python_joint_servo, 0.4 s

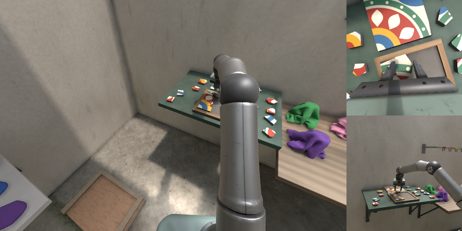R joints -1 44 -9 63 -7 53 37, 755 -96 65, 31 -24 -92, -61 -79 0, 48. Torso joints 365. Camera 14 154 560, 72 4 -70, 5 -100 0
arm.servo_j([-0.021, 0.775, -0.165, 1.103, -0.125, 0.933, 0.639])
arm.gripper.move(0.048)
torso.move(0.365)

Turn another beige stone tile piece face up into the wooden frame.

arm.servo_j([-0.030, 0.785, -0.171, 1.129, -0.128, 0.902, 0.659])
arm.gripper.move(0.042)
